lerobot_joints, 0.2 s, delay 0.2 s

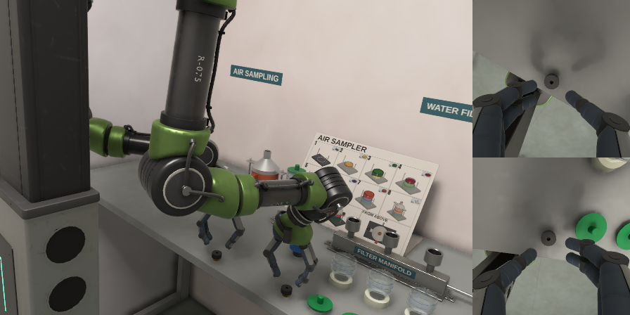R joints 19 -14 101 30 -108 57, 333 -261 61, 2 -5 -100, 30 -95 6, 40, tips 0 -29 145, 12 28 146, -12 28 146. L joints -47 -12 99 11 -52 161, 312 -48 61, -3 6 -100, 46 -88 -6, 40, tips 0 29 146, 12 -28 146, -12 -28 146. Torso joints 825. Base. Camera -359 -682 582, 71 64 -30, 69 -72 9
{"right_j1.pos": 19.4, "right_j2.pos": -14.2, "right_j3.pos": 101.2, "right_j4.pos": 30.3, "right_j5.pos": -108.2, "right_j6.pos": 57.0, "right_grip.pos": 31, "right_thumb_x.pos": 0.0, "right_thumb_y.pos": -29.0, "right_thumb_z.pos": 145.3, "right_index_x.pos": 11.5, "right_index_y.pos": 27.7, "right_index_z.pos": 146.5, "right_middle_x.pos": -11.5, "right_middle_y.pos": 27.7, "right_middle_z.pos": 146.3, "left_j1.pos": -47.0, "left_j2.pos": -12.0, "left_j3.pos": 99.3, "left_j4.pos": 11.2, "left_j5.pos": -52.3, "left_j6.pos": 160.5, "left_grip.pos": 31, "left_thumb_x.pos": 0.0, "left_thumb_y.pos": 28.7, "left_thumb_z.pos": 145.6, "left_index_x.pos": 11.5, "left_index_y.pos": -28.0, "left_index_z.pos": 146.3, "left_middle_x.pos": -11.5, "left_middle_y.pos": -27.8, "left_middle_z.pos": 146.3, "t1.pos": 825.5, "forward.pos": 0.0, "left.pos": 0.0, "turn_left.pos": 0.0}

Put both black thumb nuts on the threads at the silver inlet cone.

{"right_j1.pos": 18.2, "right_j2.pos": -13.7, "right_j3.pos": 99.9, "right_j4.pos": 30.3, "right_j5.pos": -106.9, "right_j6.pos": 57.8, "right_grip.pos": 26, "right_thumb_x.pos": 0.0, "right_thumb_y.pos": -25.5, "right_thumb_z.pos": 145.3, "right_index_x.pos": 11.5, "right_index_y.pos": 24.7, "right_index_z.pos": 146.5, "right_middle_x.pos": -11.5, "right_middle_y.pos": 24.7, "right_middle_z.pos": 146.2, "left_j1.pos": -46.4, "left_j2.pos": -11.6, "left_j3.pos": 96.7, "left_j4.pos": 12.0, "left_j5.pos": -50.3, "left_j6.pos": 159.2, "left_grip.pos": 26, "left_thumb_x.pos": 0.0, "left_thumb_y.pos": 25.2, "left_thumb_z.pos": 145.1, "left_index_x.pos": 11.5, "left_index_y.pos": -25.9, "left_index_z.pos": 146.3, "left_middle_x.pos": -11.5, "left_middle_y.pos": -24.8, "left_middle_z.pos": 146.3, "t1.pos": 825.4, "forward.pos": 0.0, "left.pos": 0.0, "turn_left.pos": 0.0}
